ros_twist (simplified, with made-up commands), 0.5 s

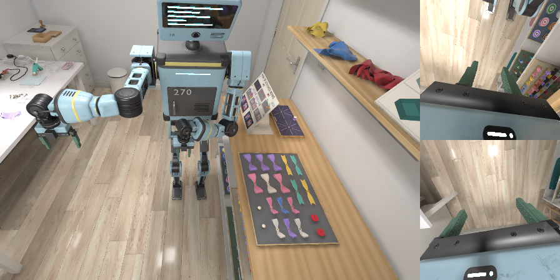R 376 -580 263, 0 0 -100, 0 100 0, 110. L 276 -55 55, 1 -1 -100, 0 100 -1, 52. Base. Camera 1098 -83 969, -71 15 -69, 13 99 8

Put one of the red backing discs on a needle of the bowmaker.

right_twist: {linear: {x: 0.000, y: 0.000, z: 0.000}, angular: {x: 0.00, y: 0.00, z: 0.00}}
right_gripper: {position: 0.110}
left_twist: {linear: {x: 0.000, y: 0.000, z: 0.000}, angular: {x: 0.00, y: 0.00, z: 0.00}}
left_gripper: {position: 0.052}
cmd_vel: {linear: {x: 0.033, y: -0.002}, angular: {z: -0.002}}
